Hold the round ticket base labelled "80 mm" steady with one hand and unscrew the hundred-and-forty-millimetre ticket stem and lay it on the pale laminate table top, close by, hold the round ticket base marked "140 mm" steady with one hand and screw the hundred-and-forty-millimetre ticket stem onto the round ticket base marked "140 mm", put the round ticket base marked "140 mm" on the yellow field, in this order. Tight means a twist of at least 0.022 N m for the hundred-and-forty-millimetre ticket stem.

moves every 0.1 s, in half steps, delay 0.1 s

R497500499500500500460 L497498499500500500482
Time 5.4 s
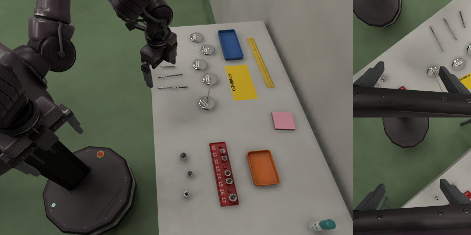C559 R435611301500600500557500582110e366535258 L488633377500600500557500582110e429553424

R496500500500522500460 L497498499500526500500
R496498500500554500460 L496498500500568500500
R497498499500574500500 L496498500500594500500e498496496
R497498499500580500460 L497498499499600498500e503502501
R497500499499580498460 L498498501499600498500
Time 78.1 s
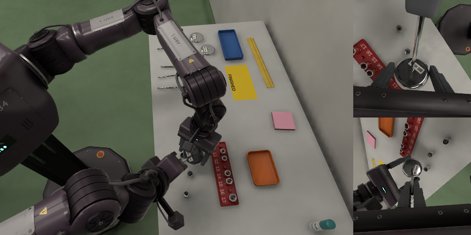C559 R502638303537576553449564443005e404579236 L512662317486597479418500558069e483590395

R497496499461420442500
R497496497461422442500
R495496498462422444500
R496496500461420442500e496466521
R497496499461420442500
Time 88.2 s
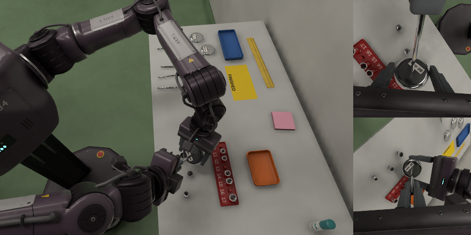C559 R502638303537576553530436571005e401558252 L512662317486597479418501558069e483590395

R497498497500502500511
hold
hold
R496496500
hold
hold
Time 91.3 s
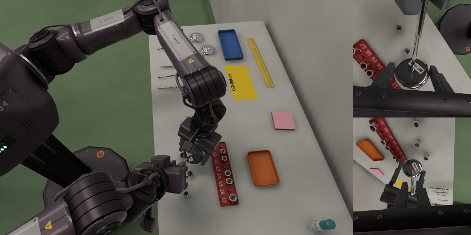C559 R502638303537576553409519537016e409598235 L512662317486597480418500557069e483590395

R496498502538580556500
R496498502538580556500
R497500499538580556500e508516508
R497498499538580556500e504502505
R496498500538580556500e503500503
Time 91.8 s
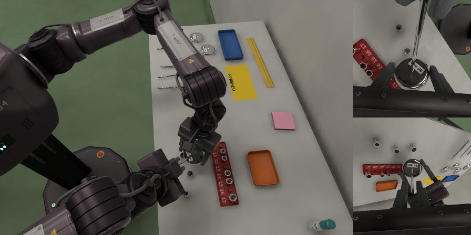C559 R502638303538576552466459585016e410603237 L512662317486597480418500557069e483590395

R496498500537574552500e504504505
R496498500522546532500
hold
hold
R496498500502500499500
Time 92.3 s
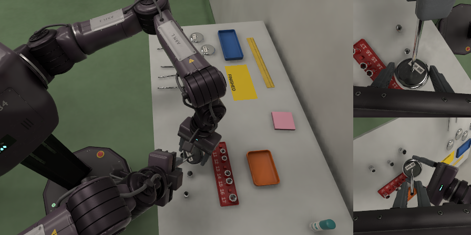C559 R502638303537577552509441580016e410603237 L512662317486597480418500557069e483590395

hold
hold
R498498501499500498484
hold
R496498500
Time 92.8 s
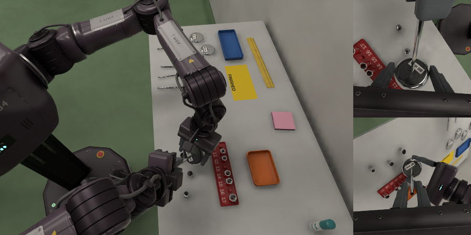C559 R502638303538576553509440580016e410604237 L512662317486597480418500557069e483590395

hold
hold
hold
R496498500497494497500
R496498500484466476500
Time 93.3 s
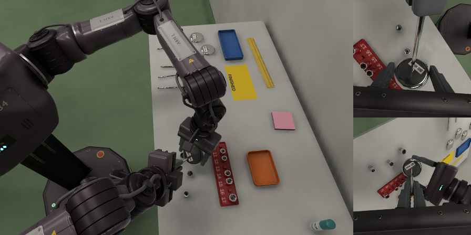C559 R502638303538576552507441580005e410604237 L512662317486597480418500557069e483590395

R496498500468436455500
R495496498463422446500
R495496498462420444500
R495498498462420444500e496464500
R496496500460420445500
